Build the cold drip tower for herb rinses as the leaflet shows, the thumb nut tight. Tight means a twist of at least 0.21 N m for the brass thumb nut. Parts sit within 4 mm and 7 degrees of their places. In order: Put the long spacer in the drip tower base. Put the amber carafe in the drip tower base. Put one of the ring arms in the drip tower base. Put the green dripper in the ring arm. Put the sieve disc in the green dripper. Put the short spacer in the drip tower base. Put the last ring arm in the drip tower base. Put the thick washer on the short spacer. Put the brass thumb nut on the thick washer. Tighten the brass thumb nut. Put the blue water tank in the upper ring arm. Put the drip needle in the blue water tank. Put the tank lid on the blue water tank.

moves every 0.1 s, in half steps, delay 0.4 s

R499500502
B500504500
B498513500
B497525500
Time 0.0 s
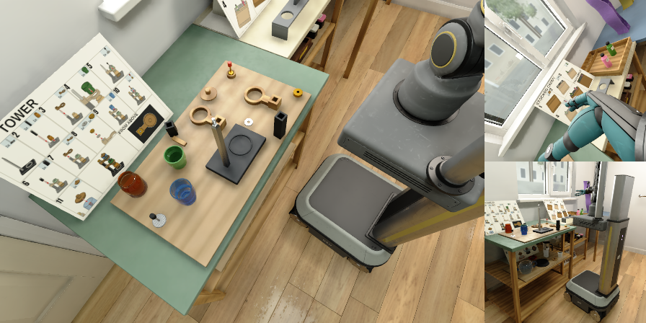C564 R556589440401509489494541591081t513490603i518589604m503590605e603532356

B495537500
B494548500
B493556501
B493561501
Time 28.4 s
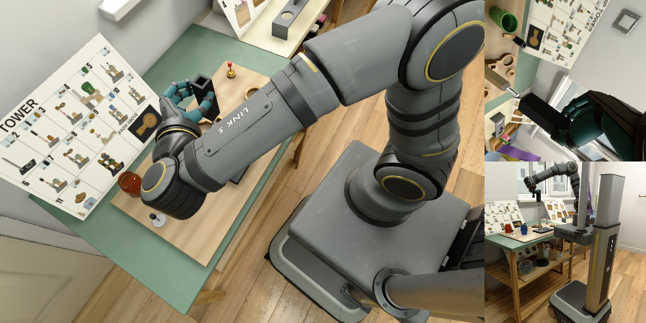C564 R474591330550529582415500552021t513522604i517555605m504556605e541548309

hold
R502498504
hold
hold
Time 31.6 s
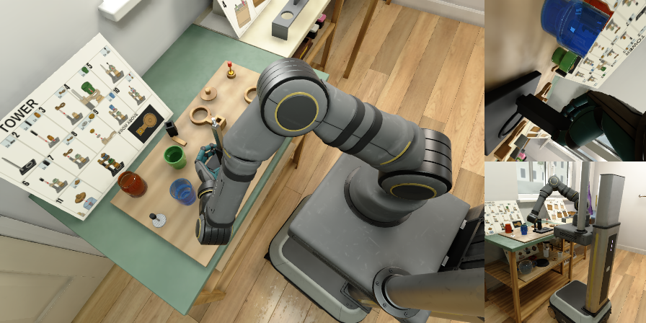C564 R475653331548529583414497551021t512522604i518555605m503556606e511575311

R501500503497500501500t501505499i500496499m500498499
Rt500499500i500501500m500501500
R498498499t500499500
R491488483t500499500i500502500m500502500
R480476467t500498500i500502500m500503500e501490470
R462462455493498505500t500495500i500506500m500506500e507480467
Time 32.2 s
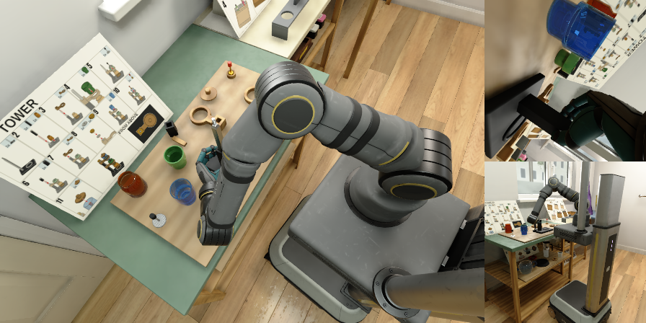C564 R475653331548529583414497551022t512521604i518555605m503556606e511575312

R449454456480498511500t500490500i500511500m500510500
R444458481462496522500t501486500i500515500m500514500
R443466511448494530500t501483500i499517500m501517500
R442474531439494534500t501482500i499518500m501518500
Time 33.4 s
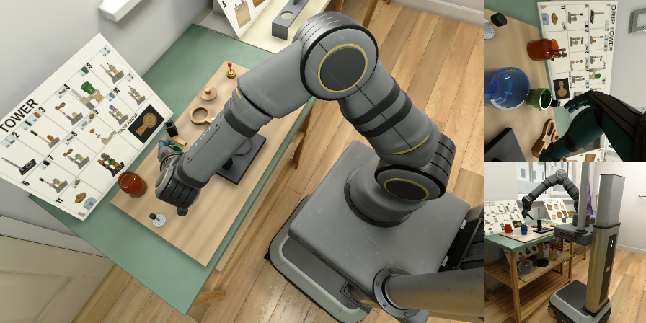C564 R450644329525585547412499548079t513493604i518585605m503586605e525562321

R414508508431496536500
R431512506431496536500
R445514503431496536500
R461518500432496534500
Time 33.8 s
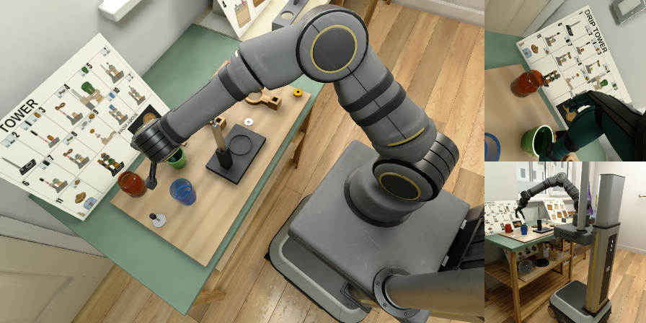C564 R431645330505599511411500546080t513493604i518585605m503586605e524569331

R474522497430498533500
R482526494431498531500
R486528492434498531500
R489530491445498526500
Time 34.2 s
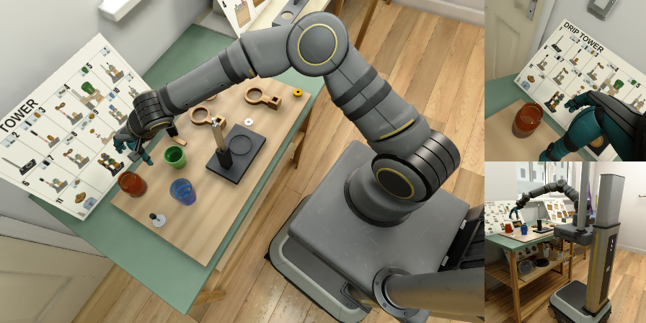C564 R418647329486595471410500544080t513493604i518585605m503586605e525582343

R492530491461500519500
R495522493478500510500
hold
hold
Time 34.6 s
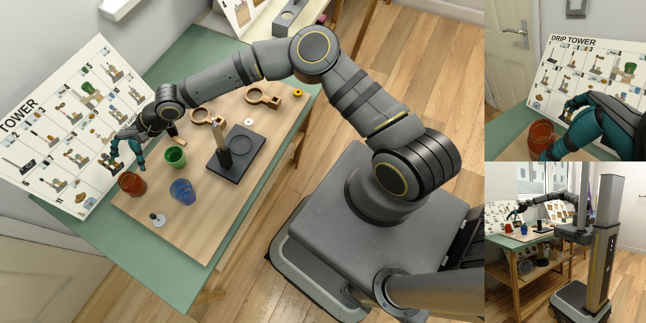C564 R414650326471573437409500542080t513493604i518585605m503586605e529602353

hold
hold
hold
R501500498
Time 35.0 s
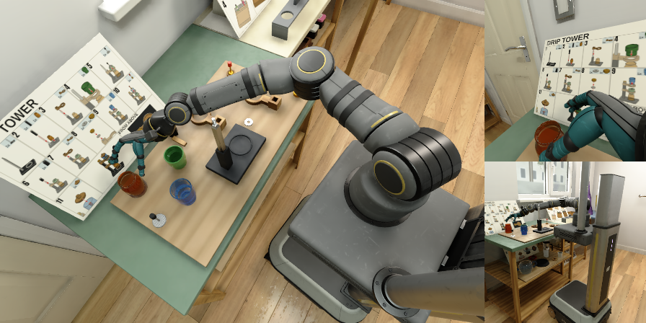C564 R413653325467562429409500542080t513493604i518585605m503586605e530610354

R500498496
R500498496
hold
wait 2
R499514495
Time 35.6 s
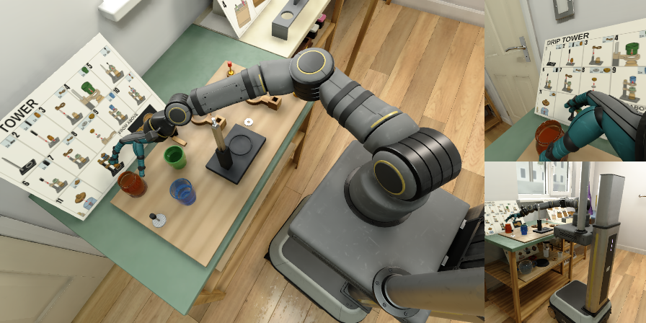C564 R413653324467562428409500542080t513493604i518585605m503586605e530610354

R496532486
R493548480
R491554476e483538485
R492552477e483538485
R492544482e489532487
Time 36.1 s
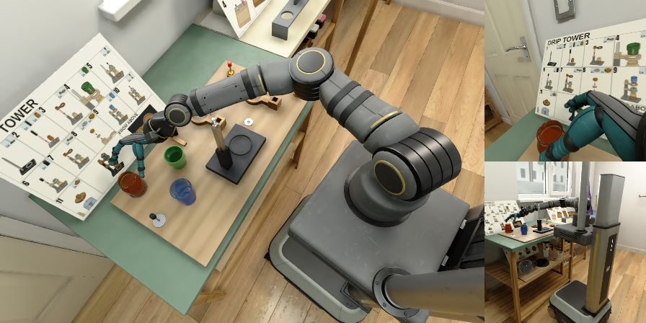C564 R413654324467562428409500542080t513493604i518585605m503586605e529611354

R495530488e490518490
hold
hold
hold
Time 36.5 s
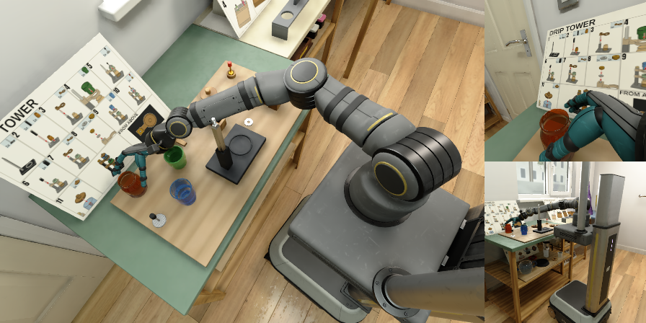C564 R411663320467562428409500542080t513493604i518585605m503586605e526617352

R502498501
hold
Rt500506500i500494500m500494500
Rt500512500i500488500m500488500
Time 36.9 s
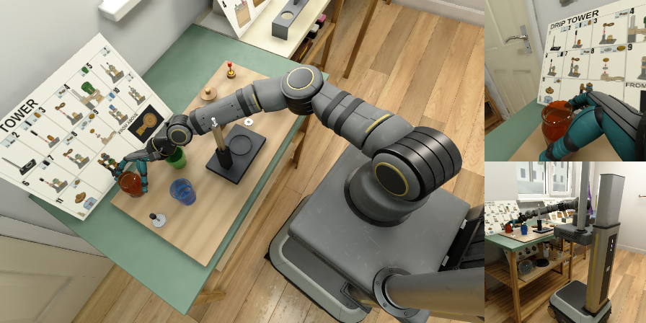C564 R411666318467562428409500542080t513493604i518585605m503586605e526618351

Rt500512500i500488500m500487500
Rt500511500i500489500m500488500
Rt500501500i500499500m500499500
Rt500505500i500497500m501500500
Rt500513500i500493500m500498500
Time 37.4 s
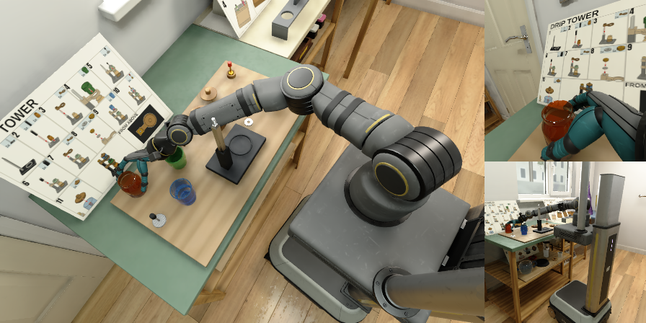C564 R411666318467562428409500542060t513503605i518575605m503576605e526617351

Rt501520498i500488499m500495499
R502486501
R505466503t501519497i499486498m500492499
R518438513
R538414529i499486499
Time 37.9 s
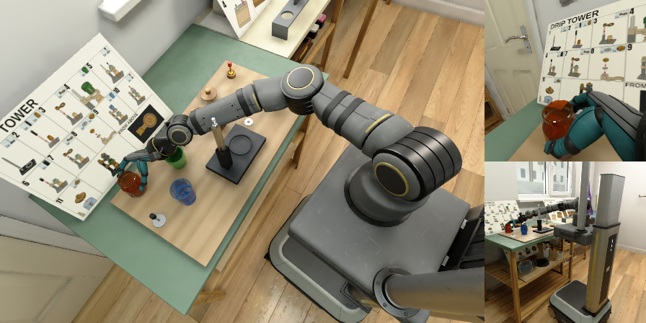C564 R411666318467562428409500542052t513507605i518571605m504573605e526617351

R561398542t502520498
R577392551500502500500
R590396559
R602408567500502500500e616456540
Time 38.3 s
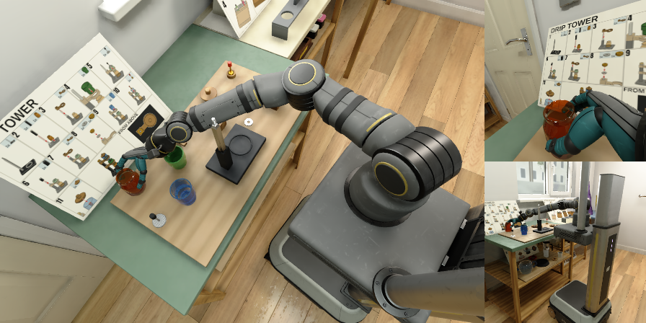C564 R412660320467562429409500542051t512507604i517570605m503572605e529610354

R613426573500502500500e628478535
R620442577500504500500e633490526
R625458580498506499500e636502517
R629474580498506499500
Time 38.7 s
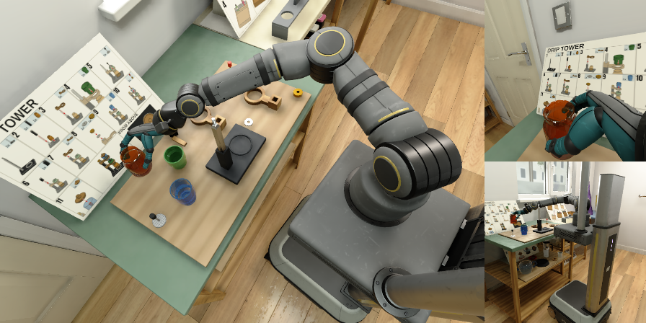C564 R425642329466562429410500544051t513507605i517570605m503572605e545598361

R633492573498508499500
R636512561500510500500
R634538541500514500500
R628566519500518500500
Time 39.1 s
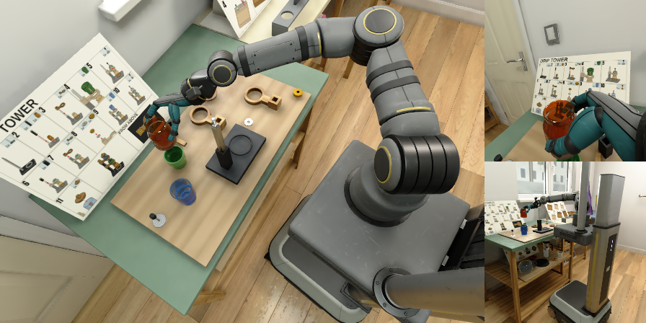C564 R445633342463562431412500547051t513508605i517570605m503572605e568597365

R614586499500520500500e612518454
R599596486500520500500e591512456
R576588481497516501500e562508464
R550574485498512499500e534508478
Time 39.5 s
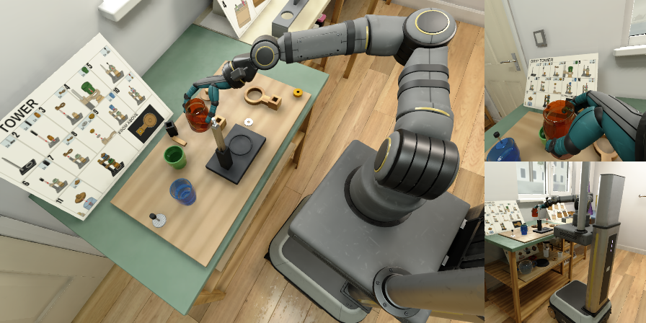C564 R468636351458562434415500553051t513508605i517570605m503572605e591599360

R528552491e515506490
Re509504496
R504510500500500500500
hold
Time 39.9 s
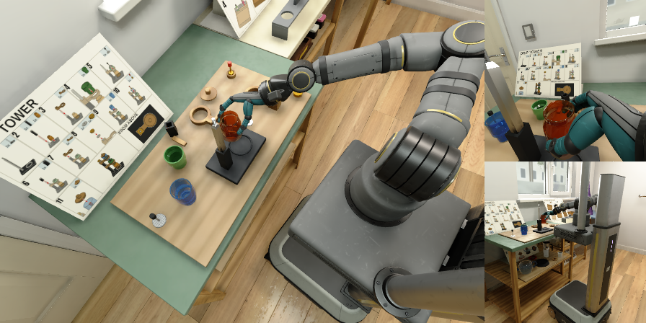C564 R484652350450561438422499562051t513508605i517570605m503572605e603601354

hold
hold
hold
hold
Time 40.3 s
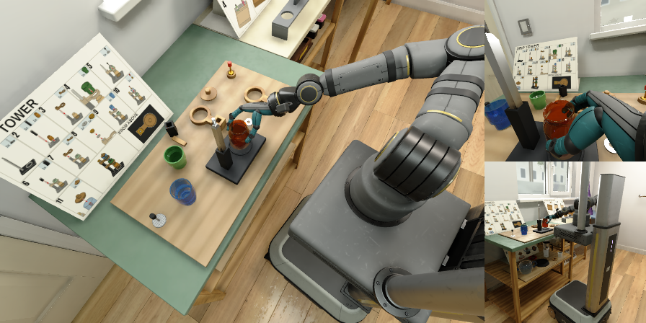C564 R487657349449561439423500564051t513508605i517570605m503572605e604603353

R497500501
hold
hold
R499500502
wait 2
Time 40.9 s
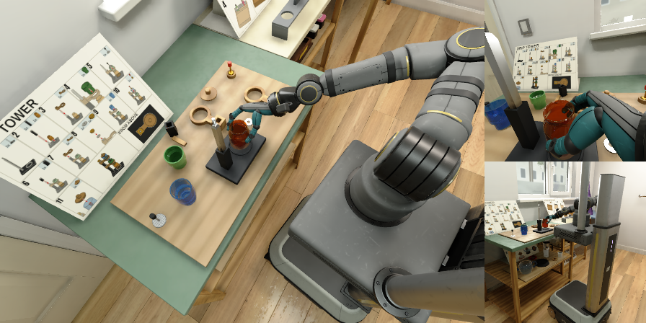C564 R486657349449561439423500564051t513508605i517570605m503572605e604603353

R498508499
R498516496499500502500
R499522497
R498522499
R500520500
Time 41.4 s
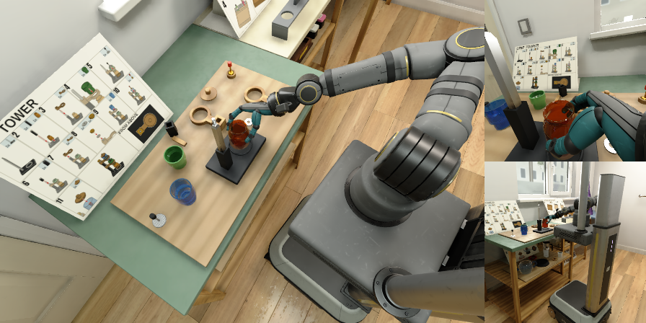C564 R486657349449561439423500564051t513508605i517570605m503572605e604603354

R499514502
R499508502
Rt500520497
hold
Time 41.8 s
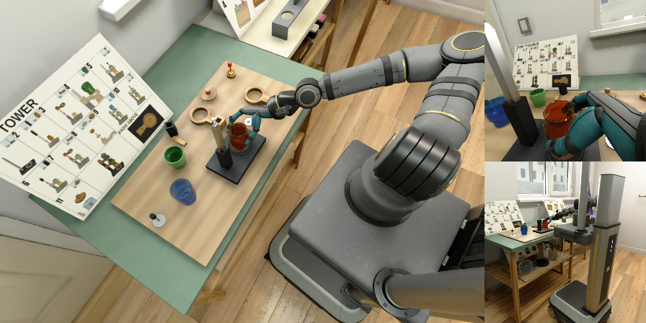C564 R486660349449561439423499564051t513508605i517570605m503572605e603606354

hold
Rt500510500i500493500m500497500
R500502500499500502500t501500500i500499500m500499500
Rt500499500i500501500m500501500
